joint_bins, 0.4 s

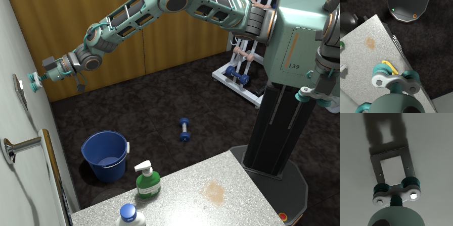R joints 132 30 -51 85 -15 36 10, 534 -814 308, 69 -69 -22, 71 70 0, 40. L joints 152 -6 58 83 59 -65 0, 457 -35 427, 0 0 -100, 0 100 0, 40. Torso joints 784. Camera 1062 -179 937, -64 -23 -73, -34 94 0

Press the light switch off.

116 138 137 96 134 112 134 255 128 129 128 129 128 128 128 255 128
